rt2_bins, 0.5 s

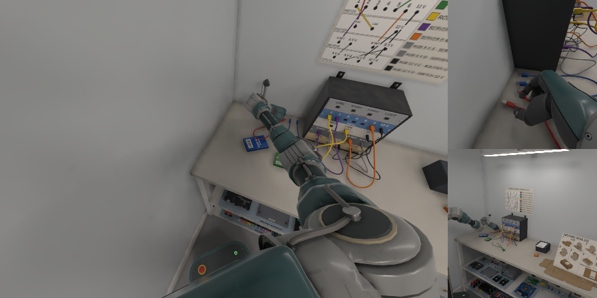R 608 -534 48, 45 -46 -76, -72 -70 0, 11, tips 15 29 124, 15 65 125, 6 44 74, -10 40 66, -21 40 60. Base. Camera 120 -32 633, 53 -21 -82, -37 -93 0

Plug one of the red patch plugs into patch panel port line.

0 140 111 107 124 123 110 227 128 128 128 128 128 128 128 128 128 128 128 128 128 128 128 128 128 128
